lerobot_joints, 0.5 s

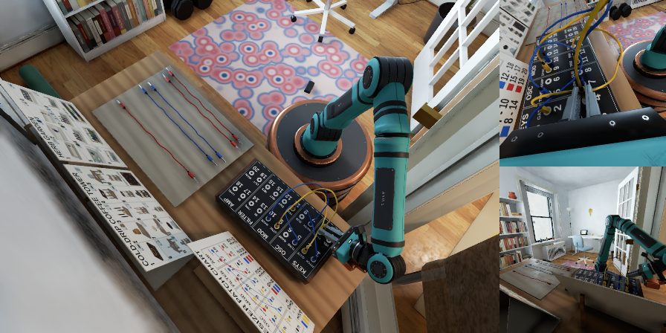R joints -36 15 102 -37 106 -40, 602 239 107, -14 -82 -55, -99 17 -1, 11. Base. Camera 1005 149 1113, -39 -23 -89, -60 79 6
{"j1.pos": -36.4, "j2.pos": 15.1, "j3.pos": 101.9, "j4.pos": -37.2, "j5.pos": 106.3, "j6.pos": -39.6, "grip.pos": 10, "forward.pos": 0.0, "left.pos": 0.0, "turn_left.pos": 0.0}

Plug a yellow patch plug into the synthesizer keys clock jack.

{"j1.pos": -36.4, "j2.pos": 15.3, "j3.pos": 102.5, "j4.pos": -37.0, "j5.pos": 105.6, "j6.pos": -39.1, "grip.pos": 0, "forward.pos": 0.1, "left.pos": 0.1, "turn_left.pos": 0.0}
